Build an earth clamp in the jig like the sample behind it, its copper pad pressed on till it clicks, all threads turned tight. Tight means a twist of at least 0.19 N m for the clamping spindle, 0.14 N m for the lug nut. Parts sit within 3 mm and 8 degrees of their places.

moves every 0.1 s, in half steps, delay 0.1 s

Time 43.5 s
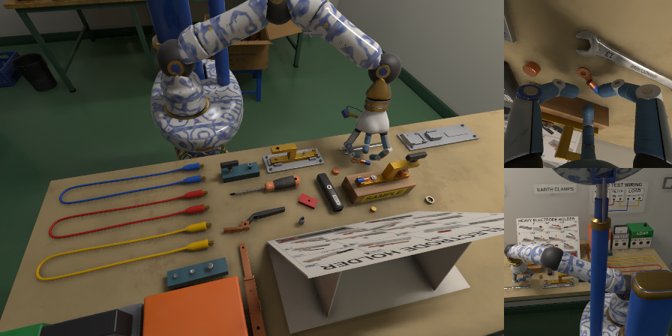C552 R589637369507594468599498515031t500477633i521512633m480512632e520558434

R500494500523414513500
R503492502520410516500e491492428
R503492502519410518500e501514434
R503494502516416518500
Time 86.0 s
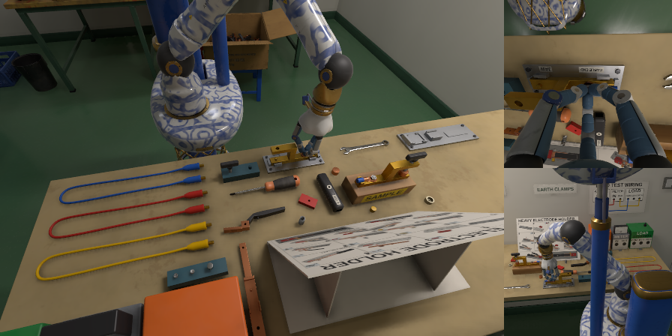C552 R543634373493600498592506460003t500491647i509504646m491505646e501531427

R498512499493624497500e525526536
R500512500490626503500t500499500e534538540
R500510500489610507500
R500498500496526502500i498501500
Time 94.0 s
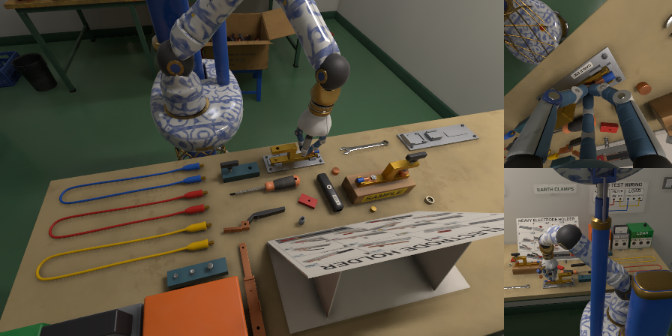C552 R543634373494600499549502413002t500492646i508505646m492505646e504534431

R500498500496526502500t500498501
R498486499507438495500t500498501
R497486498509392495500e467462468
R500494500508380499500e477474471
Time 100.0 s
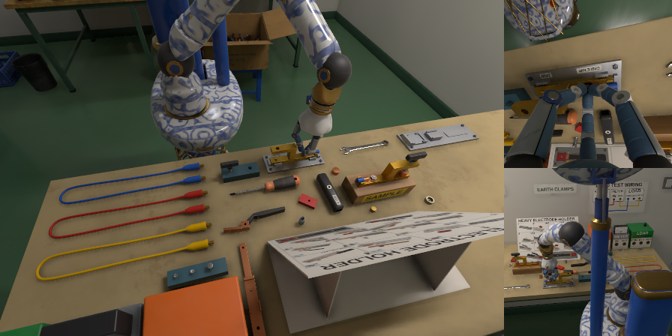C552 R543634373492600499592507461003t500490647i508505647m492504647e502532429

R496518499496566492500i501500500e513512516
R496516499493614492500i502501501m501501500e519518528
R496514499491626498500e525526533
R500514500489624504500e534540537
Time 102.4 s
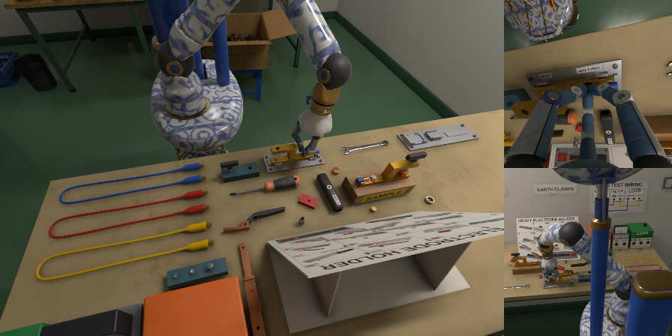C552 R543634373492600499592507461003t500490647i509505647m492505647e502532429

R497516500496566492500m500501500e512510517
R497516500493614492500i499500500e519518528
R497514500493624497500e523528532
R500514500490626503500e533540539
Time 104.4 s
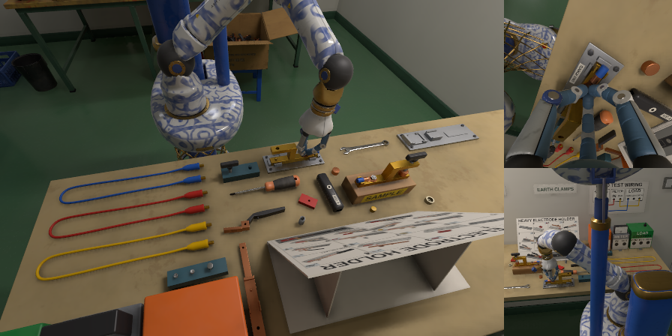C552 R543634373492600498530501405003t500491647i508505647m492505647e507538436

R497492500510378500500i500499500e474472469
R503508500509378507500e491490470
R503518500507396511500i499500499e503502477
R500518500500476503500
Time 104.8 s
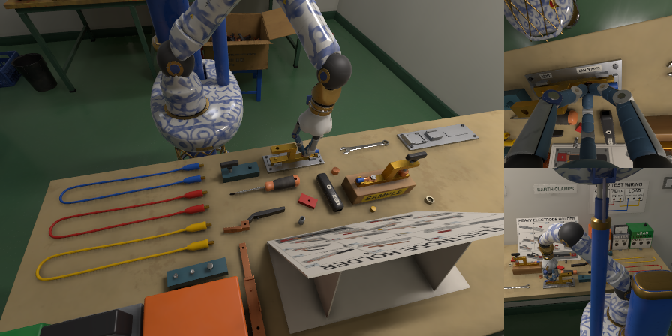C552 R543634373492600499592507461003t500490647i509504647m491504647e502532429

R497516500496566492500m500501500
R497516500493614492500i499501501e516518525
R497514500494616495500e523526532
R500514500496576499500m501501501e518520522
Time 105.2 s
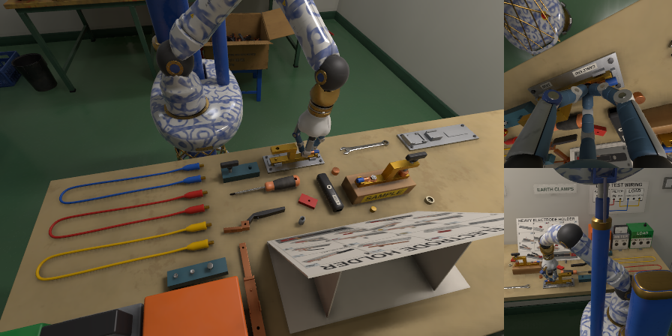C552 R543635373495600499567503426003t500491646i509504646m491504646e503533430

Rm501501501
hold
hold
R500514500495552506500i499502501
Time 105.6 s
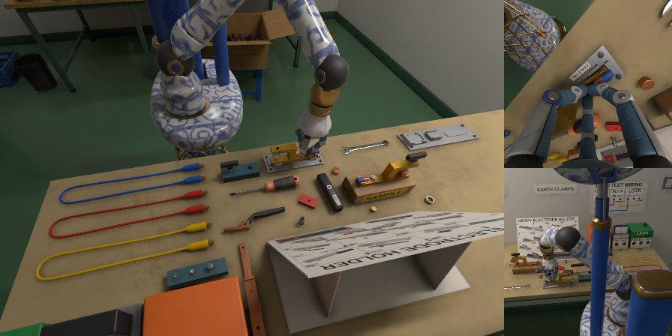C552 R543635373495600499549501413003t500491646i508504646m491504646e505535433

R502510501491586508500
R500500500498524503500e507510513
R498488499507436495500
R496486499509390495500m501501500
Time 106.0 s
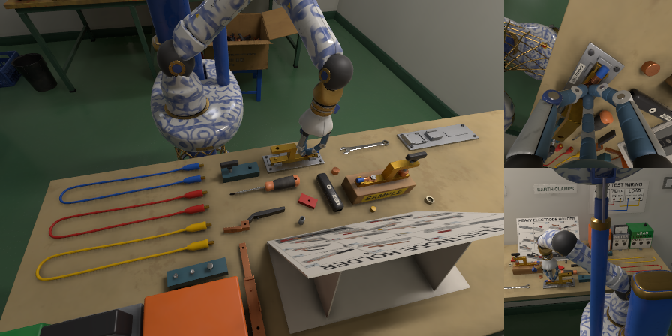C552 R543634373492600498531501405003t500491647i508505647m492505647e507538436

R499494502510380500500m500499500e474472469
R502508501509380507500i500499500
R503518500507396511500
R500518500502478501500e509506495
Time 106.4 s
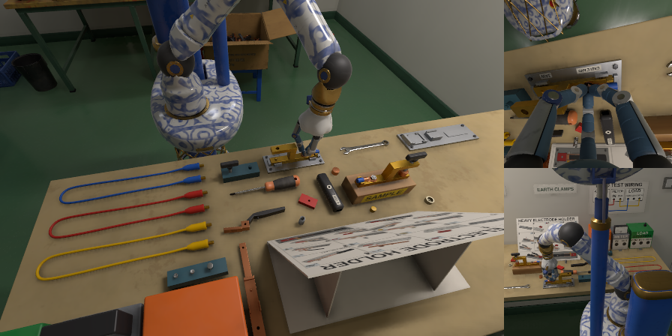C552 R543634373492600499592507461003t500490647i508506647m492505647e502532429

R497516500496566492500i501499500e513512516
R496514499493614492500e519518528
R497514500493616497500e520524529
R497514500496576499500i501500500m500500499e518520519
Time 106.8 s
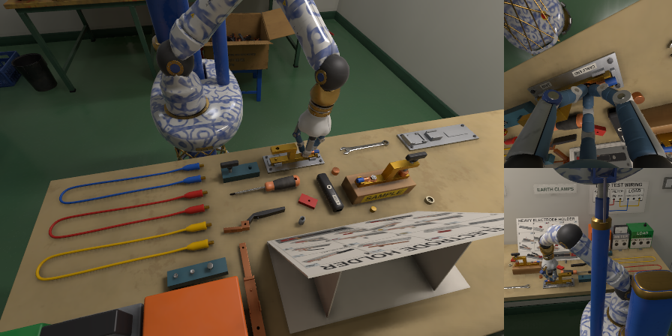C552 R543635373495600499567502426002t500491646i508504646m492505647e504534431

Ri501500501
R500514500500508500500
R500512500i501499501m500499500
hold
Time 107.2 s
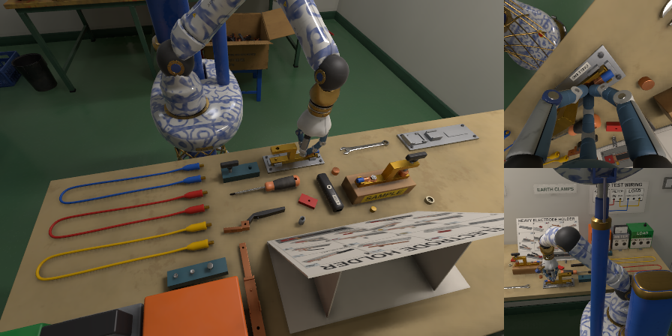C552 R543635373495600499549501413002t500492646i508505646m492506646e505535433

R500512500499508502500t500494501i505501501m497501500
R500512500495544506500t500490501i509503501m493503500
R502508501493570509500t500489501i510504501m492503500
R502494501498522503500t500491502i510505503m495502501
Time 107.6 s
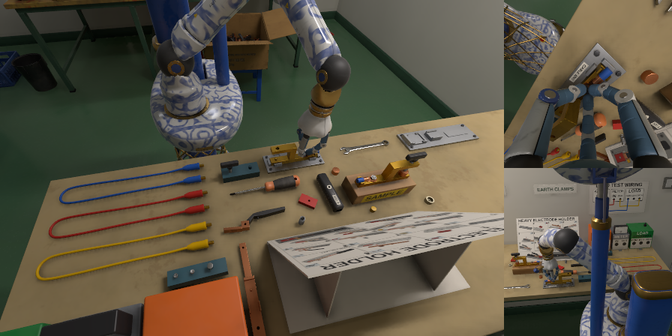C552 R543635373492600498531501405010t500485646i509505644m488507646e506537434

R500480500505450497500t500499500i510505504m499501501e480478489
R498474499510408497500t500502500e471466479
R499480502507404501500t500503499e475472477
R500488500504438501500t500502500i497499500
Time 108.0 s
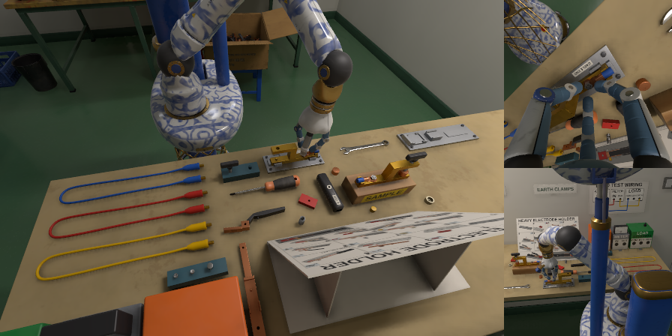C552 R543632373493600499563503422021t500482647i519510648m486508647e504535433

R500496500i495498499
Rt500501500
R500500500500500500500
R500500500
R500502500500494500500t500503500i496498500m503498500
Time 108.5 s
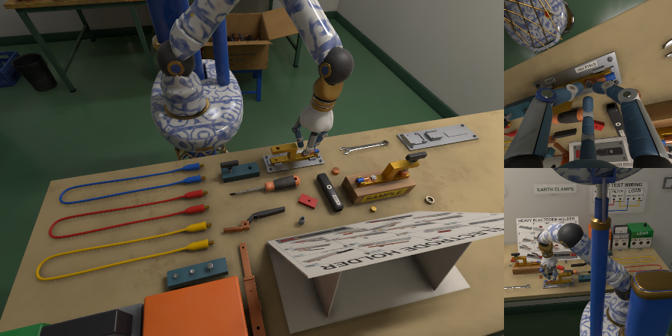C552 R543631373493600498576504435017t500484647i515508647m486508647e502532431

R500506500503462502500t500505500i495497500m505497500
R500508500505432507500t500505500i495497500
R500512500505434507500t500506500i494497500m505497500
R500514500505456504500t500505500i494497500m505497500e505504491
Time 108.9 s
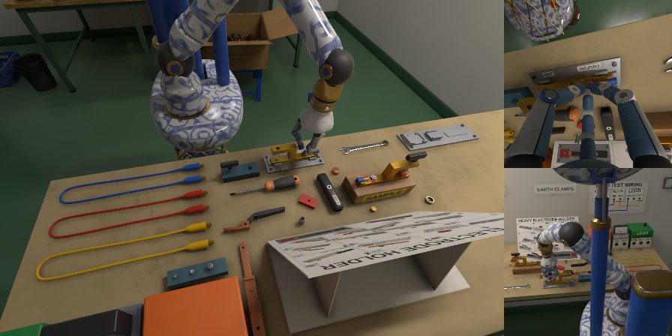C552 R543632373492600498590507457008t500488647i510506647m489506647e502532429

R500518500503478500500t500505500i494497500m505497500
R500522500501498498500t500504498i494497497m505497497
R496528499498534496500t500508496i490495495m511494494
R494534498496566492500t500506497i495497498m507497496
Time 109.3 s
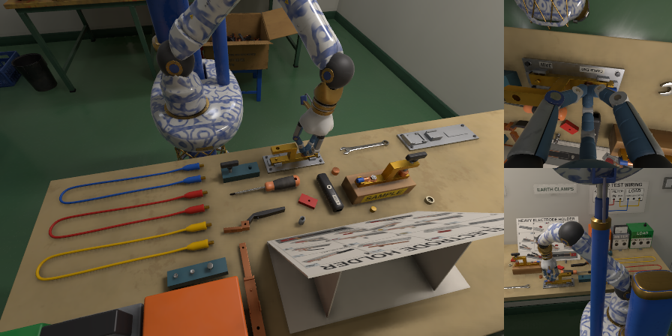C552 R544634373492600498597508476000t500492648i505503646m492504648e502532428

R494532501496582492500t500511494i489494494m514494492e515516517
R494532501498586496500t500524485i474486480m529485477e521522519
R497532500497586500500t500534474i463479462m540479459e525528520
R497532500496586502500t500535472i462478459m541478456e530534524
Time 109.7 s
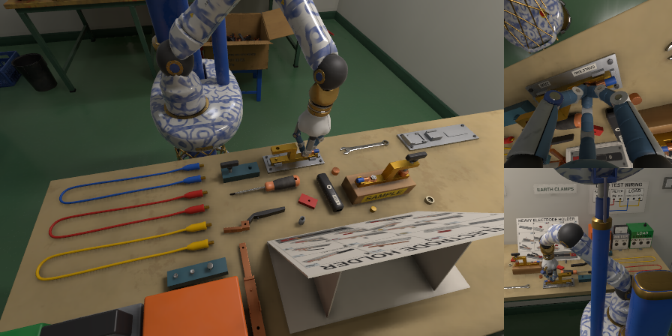C552 R544634373497600499572501431000t500492647i504502645m492503647e503533431

R499532502495586506500
R500532500494580511500
R500532500495552509500
R499532502
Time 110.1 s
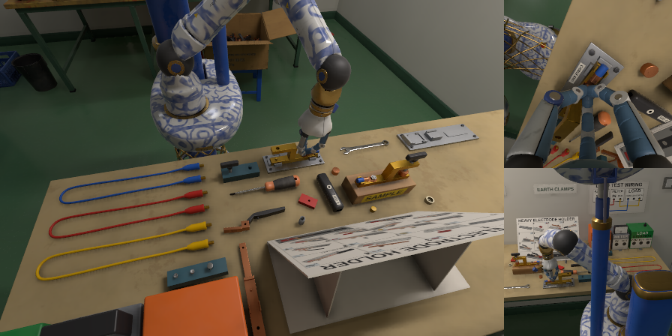C552 R543635373493600499521500402000t500492647i505501645m493504647e508539435

R499532502499506502500
hold
R499528502t500535473i462480460
R499518502t500526481i470485473m532482469
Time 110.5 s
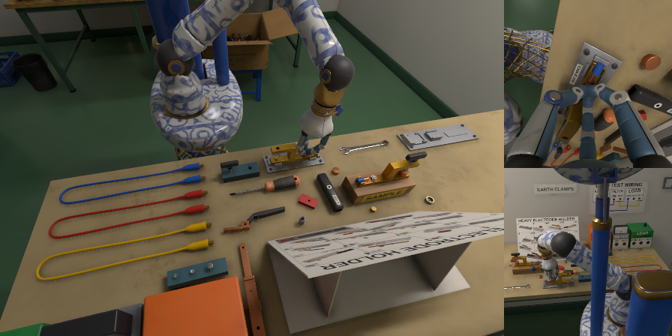C552 R543635373491600499513500401000t500492647i505501645m493504647e509540436

R499506502497502500500t500508494i490496493m512493490
R499496502498496499500t500493500i507506501m495503499
R499488502500484500500t500492500i509507502m492504499
R499482502504456498500m491505500e484480495
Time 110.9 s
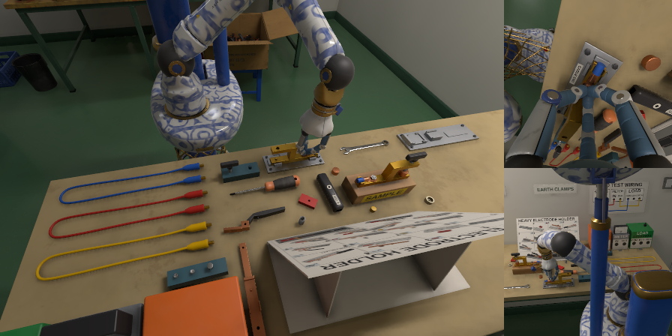C552 R543634373491600498516500401002t500490646i507503645m492504645e508539436

R497482500508426496500m493504501e476470486
R498484499508412496500m498501501e473468479
R500486500507414501500
R502492501504444501500
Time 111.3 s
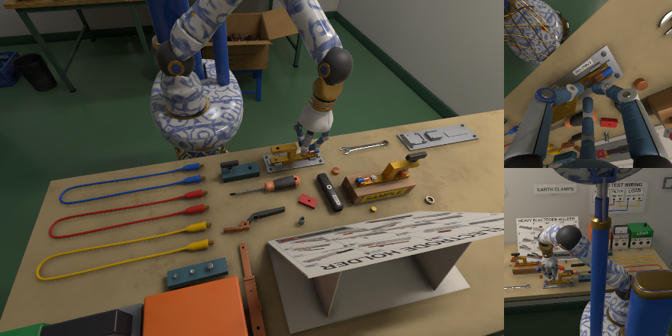C552 R543630373493600499564503423016t500484646i514508647m485509646e504534433

hold
R498500499500496500500m501500500
hold
hold
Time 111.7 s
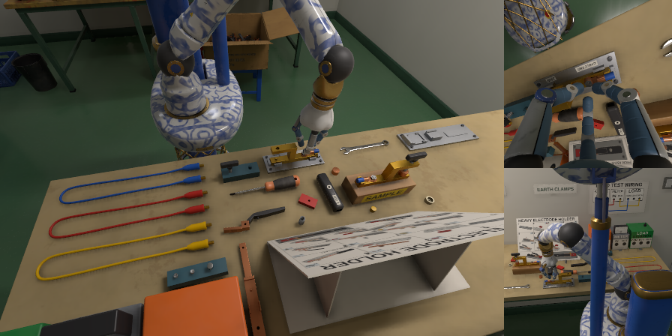C552 R543630373493600499576504436016t500484646i514508647m486508647e502532431

R500510500502472501500t500502500i498498500m502499500
R500518500503446502500t500504500i496497500m504497500
R500518500504448501500t500504500i496497500m504497500
R500516500504464501500t500504500i495498500m505497500
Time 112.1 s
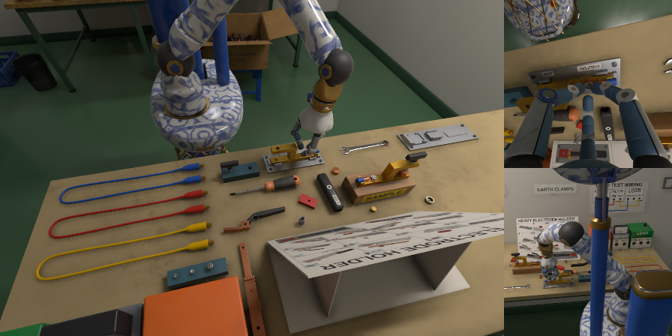C552 R543632373493600498590506456011t500487646i512506647m488507647e502532429

R500518500502482501500t500504500i495498500m505497500
R500522500500498500500t500504501i495498500m505497500e510512503
R497522500498528496500t500504501i495497500m505497500e511512509
R496530499498554493500t500505500e513514510
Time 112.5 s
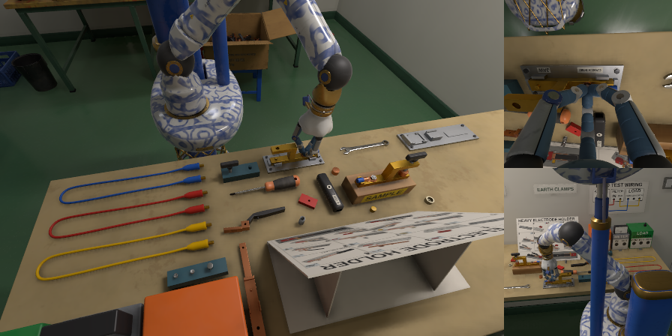C552 R544634373493600498593506464001t500491647i508504647m492504647e502532428

R496532499498568496500t500508496i490495495m511494494e516516512
R497532500498572499500t500521486i473486479m527484478e519520515
R497532500497572500500t500531475i461480461m538477460e522524517
R499532502496570502500t500534473i459479457m539477456e525528520
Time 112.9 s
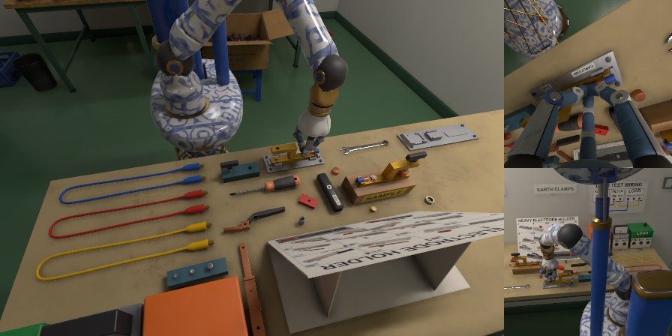C552 R543635372497600499566502425000t500493646i507502646m494504647e503533431

R499530502496570505500e528534522
R500530503495566506500
R500530503498544506500
R500530500499520504500
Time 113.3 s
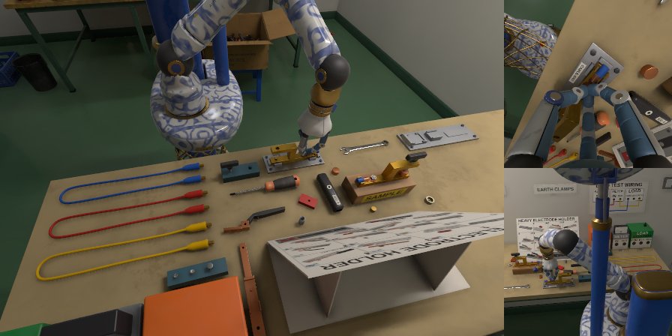C552 R543635373494600498525500403000t500493646i507502646m494504647e507538435

hold
hold
R499518502i460479457
R499504502t500525482i468484471m531481470
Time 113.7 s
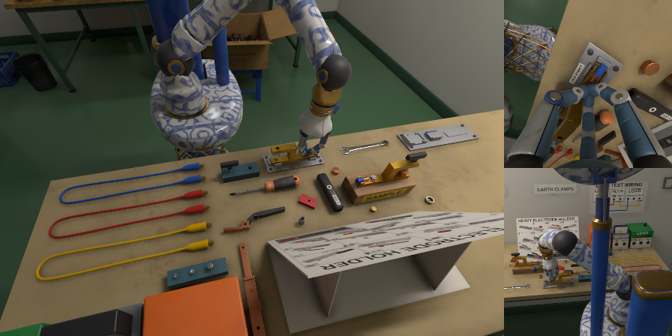C552 R543635373493600498523500403000t500493646i507502646m495504647e508538435

R499496502502494501500t500507494i488495491m511493490
R499488502502484501500t500493500i504505500m494502499
R500480500503466500500t500491501i507506501m491504500
R500478500503448500500i507505501
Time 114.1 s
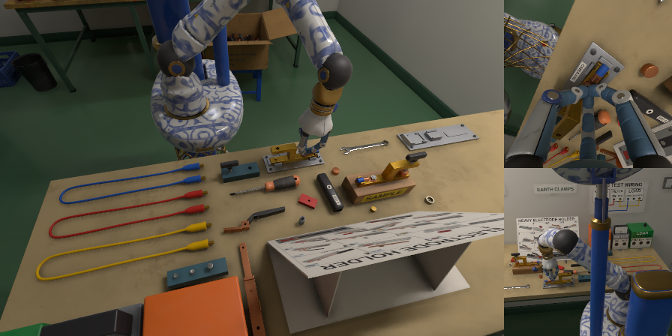C552 R543633373492600499532501405002t500490645i508504645m493504645e506537435

R500484500504428501500m495503501e483480486
R500488500506420502500i502501500e484482485
R500492500504446501500e490488487
R500498500503480500500
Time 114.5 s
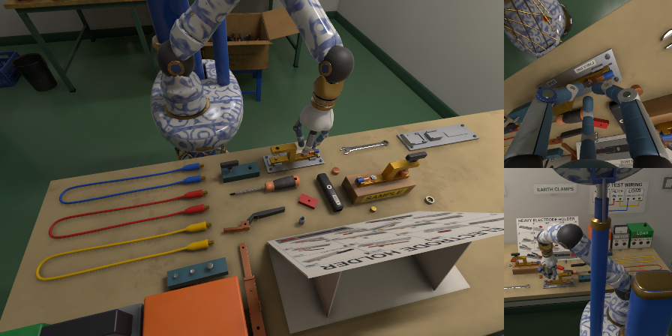C552 R543630373493600498573504432015t500484647i514508646m486508646e503533432

hold
R500500500500500500500
R498502499500494500500t500504499i498499500m502499500
R500508500502462504500t500506499i496498500m504498500
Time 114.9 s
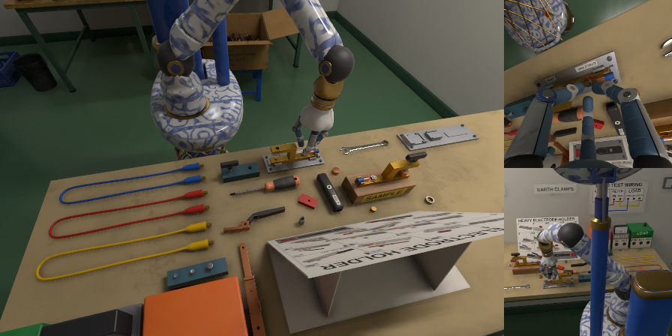C552 R543630373493600499576504436015t500484647i514508646m486508646e502532431

R502516501505430507500t500506500
R501518498506434505500t500504500i496498500m504497500
R500518500505456504500t500504500i496498500m504497500
R499518502502478501500t500505500i496498500m504497500
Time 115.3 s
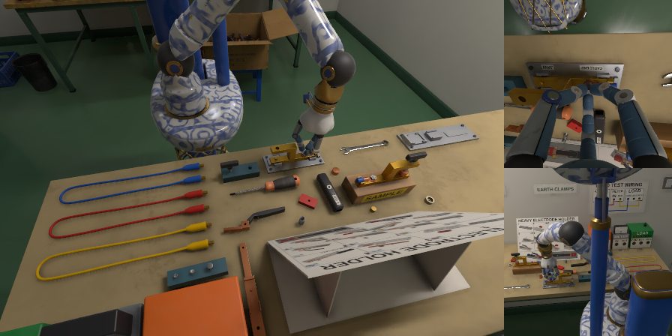C552 R543633373491600498595508471005t500491647i510506647m490506647e502532428

R500522500500498500500i496497500m505498500e509510502
R497524500498534493500t500504500i496497500m505498500e511512509
R497528500497566490500t500508496i490494495m511494494e511512512
R497530500497582490500t500521487i474485480m526485479e514514514
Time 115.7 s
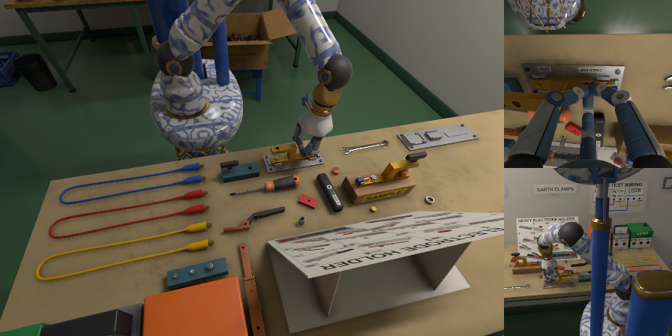C552 R543634373493600498592505462000t500493647i508504647m493505648e503533428

R497532500497584495500t500532475i462479462m537478461
R500532500496586499500t500535471i459479456m538476455
R502532501495586503500t500534472i458479456
R504530501494586508500e536544529
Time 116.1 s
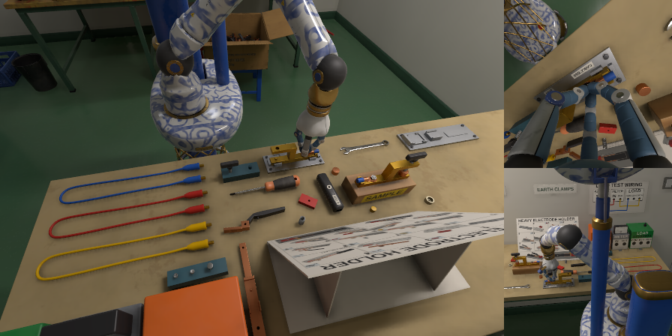C552 R543635373496600499555501416001t500494647i511501647m496508647e504534432

R504530501493582509500e539548528
R503530500494552508500e528536520
R503530500498520503500e517522508
R501530498499506502500
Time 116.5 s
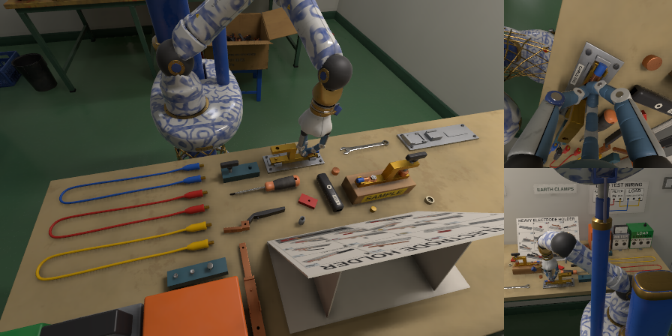C552 R543635373492600498514499401002t500495646i510499646m498511647e509540436

hold
R501528498t500532474i458483458m535472457
R502516497t500524482i466487471m528476469
R502504497499502504500t500505495i485498491m509488490
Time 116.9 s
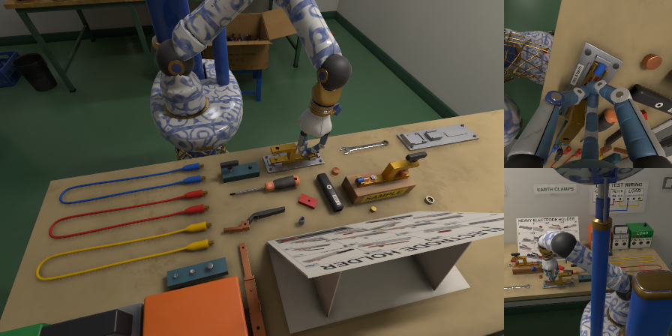C552 R543635373492600498513499401002t500495646i510499646m498511647e508540437

R501494498500496503500t500491500i501508500m492498499
R501486498502484501500t500490501i504510501m488500500
R500480500503454500500i505507501m487502501
R500482500507426498500i504504501m492501502
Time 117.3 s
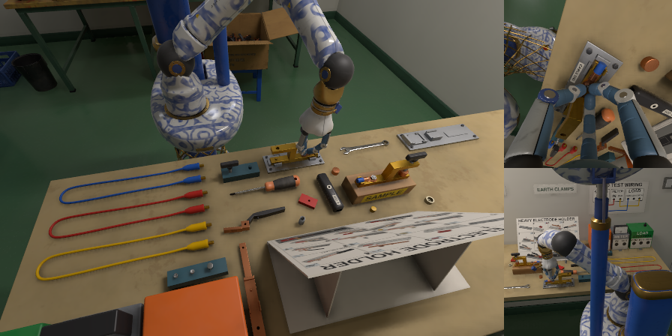C552 R543633373491600498523500403010t500486646i511506646m491508645e508539436

R499484502508412499500m497499501e476472478
R500486500507414501500e479478481
R502492501504444501500e487488487
R500498500e497496495
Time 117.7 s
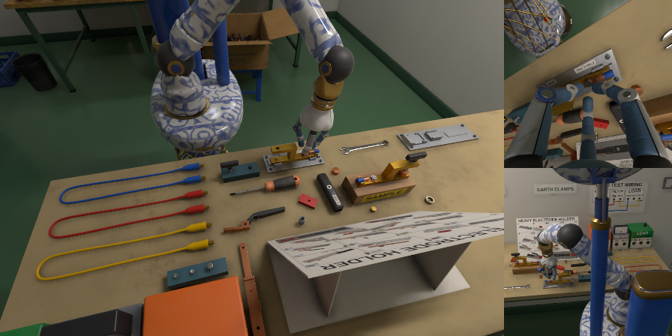C552 R543630373493600498574504432016t500484647i514508647m486508647e503533432

hold
R500500500500500500500
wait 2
R499510502502472501500t500503500i497499500m503499500
R499518502503444502500t500505500i496498500m505498500
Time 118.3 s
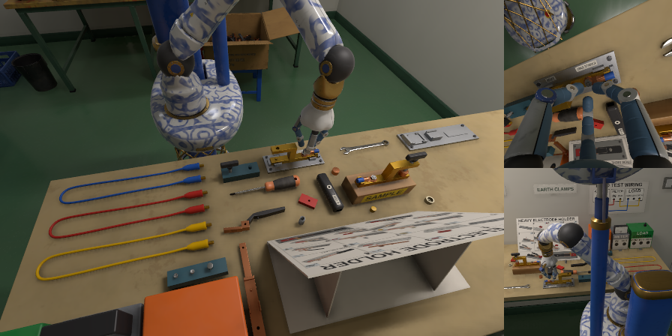C552 R543630373493600499576504435016t500484647i514508647m486508647e502532431

R500520500504446501500t500505500i496498500m505497500
R500516500504464501500t500505500i495497500m505497500
R500518500502482501500t500505500i495497500m505497500
R500522500500498500500t500505500i495497500m505497500
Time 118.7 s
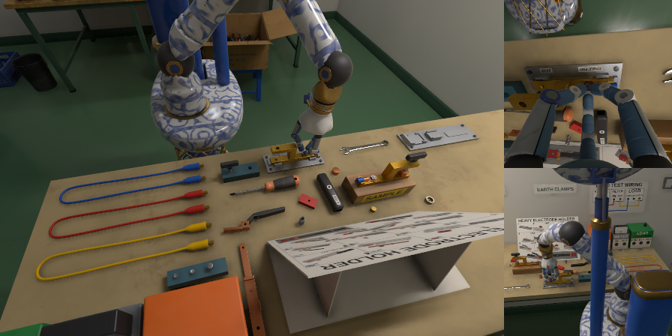C552 R543633373493600499593506464006t500489647i510506647m491506647e501532428

R498524499498528496500t500505500i495497500m505497500e512512507
R496528499498556493500t500513493i483491489m517490489e516516512
R497532500499568494500t500526482i468483472m532482472
R497532500498570496500t500535471i459478455m540476454
